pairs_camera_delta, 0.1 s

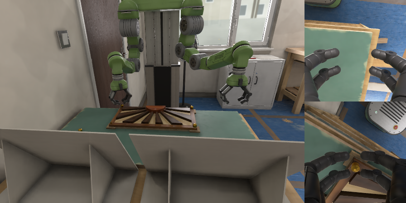R -185 12 1010, 4 91 41, 90 -21 38, 17, tips 18 -16 131, 18 16 130, -18 16 131, -18 -17 131. L 419 2 878, 4 91 40, 100 0 -9, 54, tips 18 35 136, 18 -35 135, -18 -35 135, -18 35 135. Base. Camera 472, -4 -91 -41

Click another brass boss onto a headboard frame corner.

R: position x=+1 y=+7 z=+3 rotation rx=+0.0 ry=+0.0 rz=+0.0 grip=-7 thumb thumb_x=+0 thumb_y=+2 thumb_z=+0 index index_x=+0 index_y=-5 index_z=+0 middle middle_x=+0 middle_y=-5 middle_z=+0 ring ring_x=+0 ring_y=+5 ring_z=+0 | L: position x=+0 y=+0 z=+0 grip=-1 thumb thumb_x=+0 thumb_y=-1 thumb_z=+0 index index_x=+0 index_y=+0 index_z=+0 middle middle_x=+0 middle_y=+0 middle_z=+0 ring ring_x=+0 ring_y=-1 ring_z=+0 | base forward=+0 left=+0 turn_left=+0.0
